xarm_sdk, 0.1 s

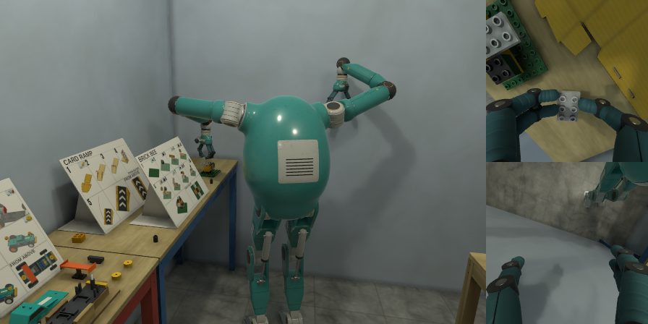R 294 -414 380, 0 1 -100, 0 100 1, 126, tips 0 -75 146, 12 74 147, -12 74 147. L 480 327 58, 1 2 -100, 82 58 2, 25, tips 0 23 130, 12 -19 131, -12 -19 131. Base. Camera -1527 498 568, 95 -19 -26, -19 -98 2
right.set_servo_cartesian([293.9, -414.0, 380.1, 179.3, -0.1, -180.0])
right.set_gripper_position(850)
right.move_thumb(0.0, -74.9, 145.6)
right.move_index(11.5, 73.6, 146.7)
right.move_middle(-11.5, 73.6, 146.7)
left.set_servo_cartesian([480.3, 326.6, 58.2, 179.1, -0.6, 125.4])
left.set_gripper_position(169)
left.move_thumb(0.0, 23.4, 129.9)
left.move_index(11.5, -18.8, 130.7)
left.move_middle(-11.5, -18.8, 130.6)
base.move(0.0, 0.0, 0.0)

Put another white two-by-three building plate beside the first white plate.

right.set_servo_cartesian([294.2, -414.2, 379.9, 179.4, -0.1, -180.0])
left.set_servo_cartesian([441.2, 319.5, 66.1, 179.8, -0.5, 107.8])
left.set_gripper_position(69)
left.move_thumb(0.0, 17.3, 126.7)
left.move_index(11.5, -14.6, 129.0)
left.move_middle(-11.5, -14.6, 128.9)
